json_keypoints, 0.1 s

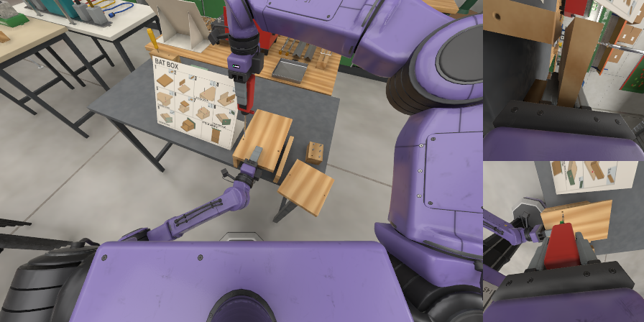R 529 -13 316, -3 -5 -100, 92 -39 -1, 46. L 471 -68 91, 91 -41 0, 0 1 100, 22. Base. Head 0 60. Camera 118 -1 636, 50 0 -87, 0 -100 0
{"right": {"points": [532.6, -7.3, 435.4, 499.1, -0.1, 315.8, 559.8, -26.0, 315.4]}, "left": {"points": [361.2, -18.7, 90.7, 470.8, -67.5, 111.9, 470.7, -67.9, 69.8]}, "base": [0.0, 0.0, 0.000], "head": [-0.001, 1.052]}

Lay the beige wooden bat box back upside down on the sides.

{"right": {"points": [531.7, -7.3, 435.3, 502.9, -2.1, 315.6, 554.3, -24.1, 315.3]}, "left": {"points": [360.4, -19.7, 87.8, 469.8, -68.5, 99.6, 470.0, -68.8, 79.4]}}
